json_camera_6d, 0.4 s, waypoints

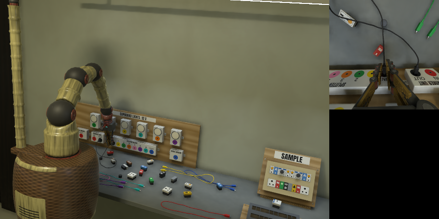R -399 243 2273, 1 88 48, -94 -16 31, 11. Base. Camera 968, 8 -96 -27
{"arm": {"position": [-0.399, 0.243, 2.273], "rotation": [-0.347, 0.455, -0.820, -0.938, -0.156, 0.311], "gripper": 0.011}, "base": [0.000, 0.000, 0.000]}

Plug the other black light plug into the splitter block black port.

{"arm": {"position": [-0.394, 0.237, 2.286], "rotation": [-0.346, 0.461, -0.817, -0.938, -0.158, 0.309], "gripper": 0.000}, "base": [0.000, 0.000, 0.000]}
